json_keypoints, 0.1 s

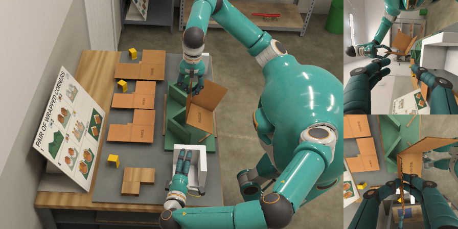R 431 -89 293, -2 0 -100, -98 20 2, 0, tips 0 -6 144, 12 7 146, -12 7 146. L 489 167 221, -35 -94 0, 0 0 -100, 44, tips 0 31 145, 12 -29 146, -12 -30 146. Base. Camera 687 930 1228, -13 -69 -71, -99 15 4
{"right": {"points": [434.3, -88.2, 413.0, 441.2, -90.6, 292.8, 421.6, -86.7, 293.2], "thumb": [0.0, -6.0, 143.6], "index": [11.5, 7.3, 146.0], "middle": [-11.5, 7.3, 146.0]}, "left": {"points": [530.2, 280.0, 220.6, 488.7, 167.4, 188.6, 488.5, 167.4, 252.6], "thumb": [0.0, 31.2, 145.2], "index": [11.5, -29.4, 146.3], "middle": [-11.5, -30.2, 146.3]}, "base": [0.0, 0.0, 0.000]}

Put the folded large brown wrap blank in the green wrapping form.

{"right": {"points": [435.5, -88.2, 389.8, 439.2, -89.3, 269.5, 419.2, -90.5, 270.6], "thumb": [0.0, 21.9, 125.6], "index": [11.5, -17.8, 131.9], "middle": [-11.5, -17.7, 131.9]}, "left": {"points": [529.8, 279.7, 221.2, 488.4, 167.1, 189.0, 488.2, 167.2, 253.3], "thumb": [0.0, 32.0, 144.8], "index": [11.5, -29.6, 146.1], "middle": [-11.5, -30.3, 146.3]}, "base": [-0.2, 0.1, 0.000]}
